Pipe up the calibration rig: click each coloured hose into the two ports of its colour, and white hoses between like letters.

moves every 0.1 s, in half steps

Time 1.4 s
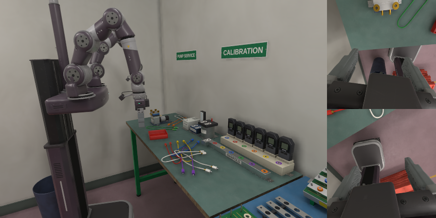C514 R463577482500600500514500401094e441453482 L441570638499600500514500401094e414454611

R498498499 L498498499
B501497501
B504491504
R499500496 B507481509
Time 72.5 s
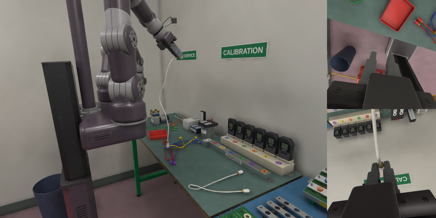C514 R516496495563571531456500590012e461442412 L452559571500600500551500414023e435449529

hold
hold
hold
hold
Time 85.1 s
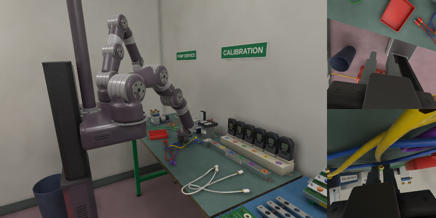C514 R519629553485560578402500481012e502541470 L452560571500600500551500414023e434448529

R498456506
R499436508500506500500
R503418511500510500500
R510410509500514500500
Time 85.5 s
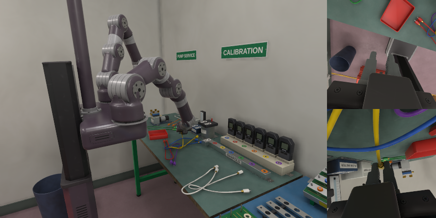C514 R519616555489560579401500486012e501529471 L452560571500600500551500414023e434448529

R519410506500518500500
R525412502500520500500
R526412498500522500500
R525412494500524500500
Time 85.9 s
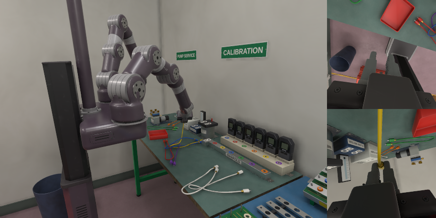C514 R524597556500560580400500500012e498512469 L452560571500600500551500414023e434448529

R523410493500522500500
R521410492500520500500
R520414492500518500500
R515430492500514500500
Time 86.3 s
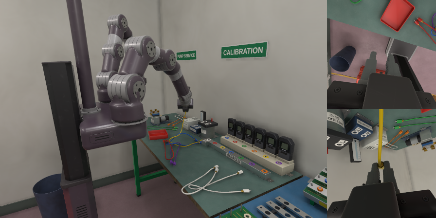C514 R529579555513560579401500516012e494498465 L452560571500600500551500414023e435448529

R509452492500510500500
R504474495
hold
R501496498
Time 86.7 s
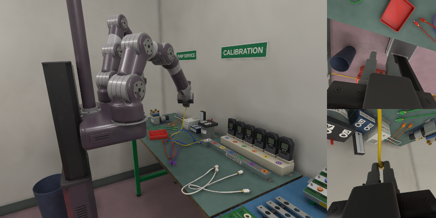C514 R530573554516560579402500520012e493493463 L452559571500600500551500414023e435448529

hold
hold
hold
hold
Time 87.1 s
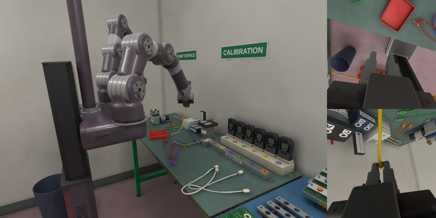C514 R530573554516560579402500520012e493493463 L452559571500600500551500414023e435448529

hold
hold
hold
hold
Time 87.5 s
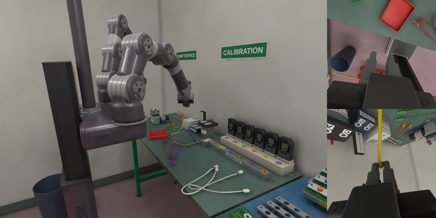C514 R530573554516560579402500520012e493493464 L452560571500600500551500414023e434448529

hold
hold
hold
Re499506497 Le499500502
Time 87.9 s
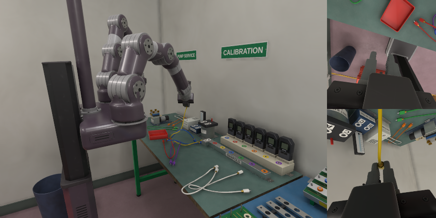C514 R530573554516560579402500520012e493493464 L452559571500600500551500414023e434448529

hold
R500488487500504500500e492500487 Le497500501
R500474475500508500500e485486474
R499454460500516500500
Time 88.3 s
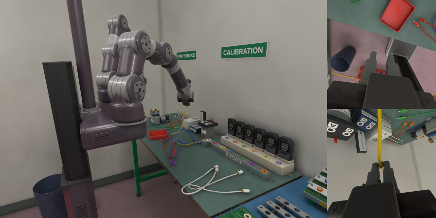C514 R531569551519560578403500524012e491492460 L452560571500600500551500414023e434449528

R498440447500524500500
R498432441500530500500
R498430441497532501500
R498430442497532501500
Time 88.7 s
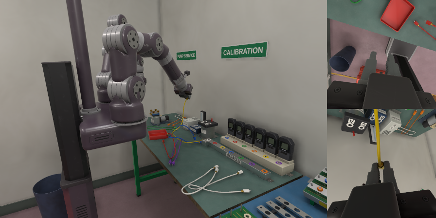C514 R531554539536560572411500545012e482484448 L452559571500600500551500414023e434449528

R495430444498532499500
R495440452498526499500e468468458 Le500498500
R495454463500518500500e485446482 Le500498500
R499470479e494456494
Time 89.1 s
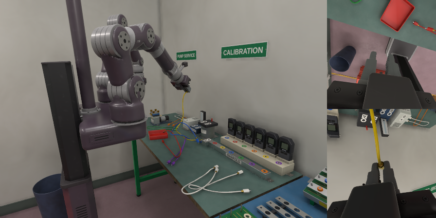C514 R530543530547559565419500559012e474478438 L452559571500600500551500414023e435449529

R499486491e498478499 Le501498504
Re499494502
hold
hold
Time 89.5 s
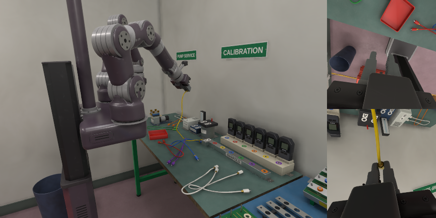C514 R530542530547560565419500559012e474475438 L452560571500600500551500414023e435448529

hold
hold
R503482497500504500500
R507464498500508500500
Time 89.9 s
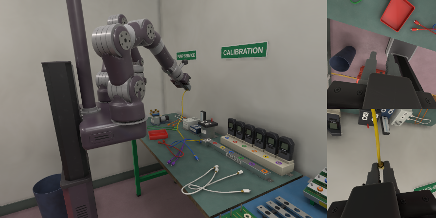C514 R530540529549560564420500561012e474474438 L452559571500600500551500414023e435448529

R511448499500512500500
R514436496500516500500
R515430494500520500500
R515428494500522500500
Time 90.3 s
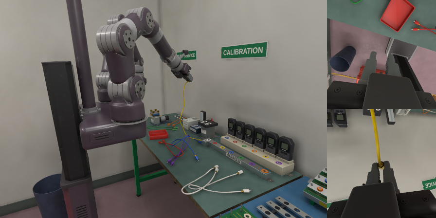C514 R533527529556560557429500570012e474464439 L452560571500600500551500414023e435448529

R515430492500520500500
R515434492500516500500
R511444493500512500500
R506460494500508500500
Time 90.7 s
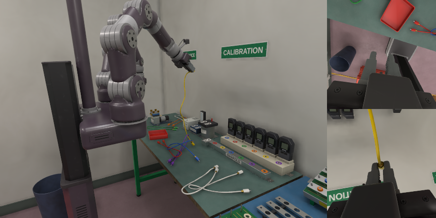C514 R536514528562560551437500578012e473458439 L452560571500600500551500414023e435448529

R504480495
hold
hold
hold
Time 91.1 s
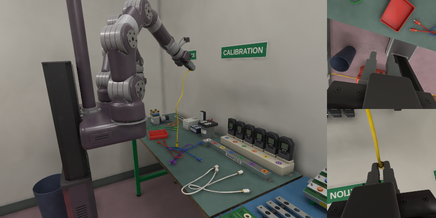C514 R537513528562560550438500578012e473457439 L452560571500600500551500414023e435448529

hold
hold
hold
hold
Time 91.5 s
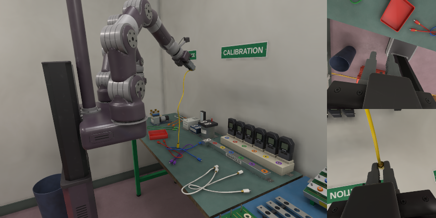C514 R537513528562560550437500578012e473457439 L452560571500600500551500414023e435448529

hold
hold
hold
R523488487507508504500
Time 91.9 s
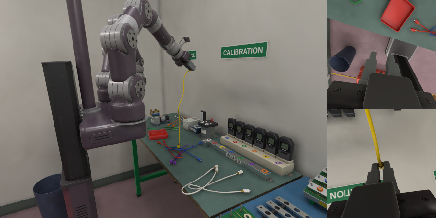C514 R537512528563560550438499578012e473457439 L452560571500600500551500414023e435448529

R552480477513518511500
R577478464522528516500
R593480453529536520500
R595484443535540522500
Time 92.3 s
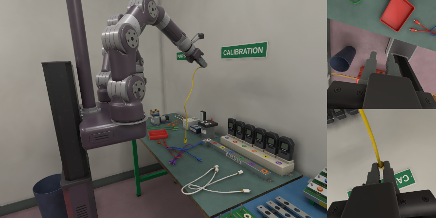C514 R555508520565560547458476588012e478456438 L452560571500600500551500414023e435448529

R586494436537542523500
R575510432537542523500
R564528428539542523500
R547544433539544523500
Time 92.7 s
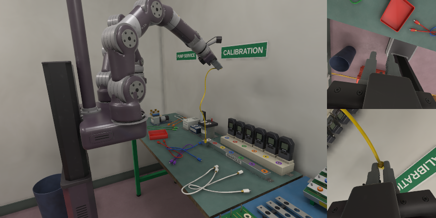C514 R570513506569558543492447584012e483457435 L452560571500600500551500414023e435448529

R537560438541544524500
R526570445541544524500
R518576451541544524500
R514578456541544522500
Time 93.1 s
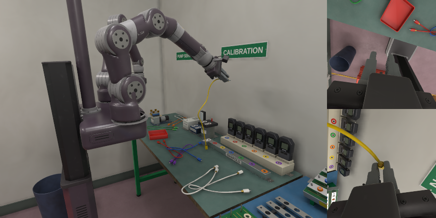C514 R576529495572558538528426561012e484467432 L452559571500600500551500414023e435448529

R513576460541544522500
R512578462543544523500
R512580462543544523500e509558497
R514580463541544522500e515546501 Le498502499
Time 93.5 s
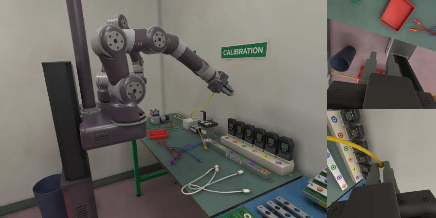C514 R579546488574559533555419522012e485482431 L452560571500600500551500414023e435449529

R516580465543544523500e522536505
R519576466543544523500e529530509
R524578466543544523500e532534511 Le501500498
R531576464544546521500e535540509 Le500498500
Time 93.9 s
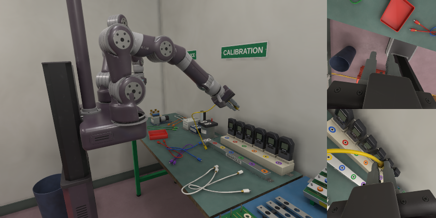C514 R585563481574561528567430477012e491490433 L452559571500600500551500414023e434449528

R533576463544546521500e537546508 Le499498502
R539574464542546520500e538554506 Le499500502
R543572464542546518500e541558505 Le500500500
R550572464542546518500e547558503 Le500500500
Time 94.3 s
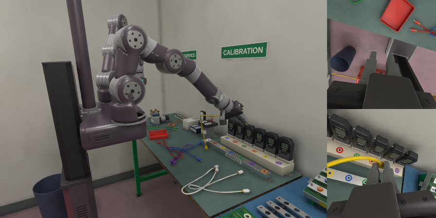C514 R594580473573564523561453436012e500501434 L452559571500600500551500414023e435449529

R554572463541546517500e552560502 Le500500500
R558574464539544517500
R557580466539544517500
R556584470537542514500
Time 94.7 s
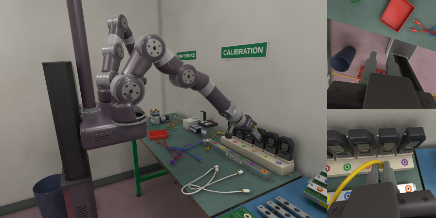C514 R607597466571568518539483410012e512515434 L452559571500600500551500414023e434448529

R554586478534538513500
R540574486522526509500
R523554493511514504500
R509528497
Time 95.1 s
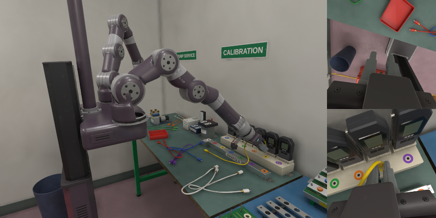C514 R614612463570570516524498403012e521529435 L452559571500600500551500414023e434448529

hold
hold
hold
hold
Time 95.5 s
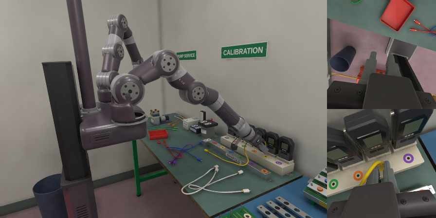C514 R615612463570569516524498403012e521531435 L452559571500600500551500414023e434448529

hold
R500498500
hold
hold
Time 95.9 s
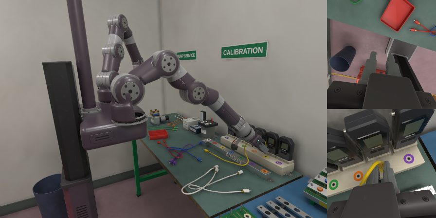C514 R615612464570569516524498403012e522531435 L452559571500600500551500414023e434448529

R498498499
hold
hold
R505502497500498506500
R508506496500498513500
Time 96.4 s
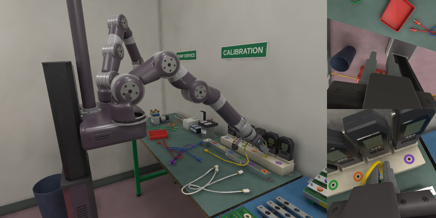C514 R616613464568571517525499403012e523530436 L452559571500600500551500414023e434448529

R503508497
R498508499
R496504499
R496500499500500500500
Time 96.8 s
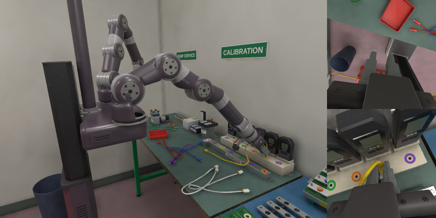C514 R616615464566573517525500403012e527528436 L452559571500600500551500414023e434448529

hold
hold
R501502498501500498500
R499504497501502496500
